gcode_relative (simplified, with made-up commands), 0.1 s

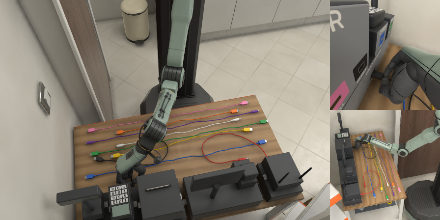R 780 -293 20, 40 4 -91, 10 -99 0, 0, tips 22 45 128, 25 65 130, 8 53 86, -13 49 76. Base. Camera 1149 -177 1108, -55 4 -84, 9 100 -2

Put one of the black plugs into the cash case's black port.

G91 G1 X-3.4 Y-0.9 Z-0.4
M100 (thumb) 0.0 -2.4 1.0
M100 (index) -0.5 4.6 0.7
M100 (middle) 0.1 0.1 1.9
M100 (ring) 0.0 0.0 1.6
M100 (base) 0.3 0.0 0.1
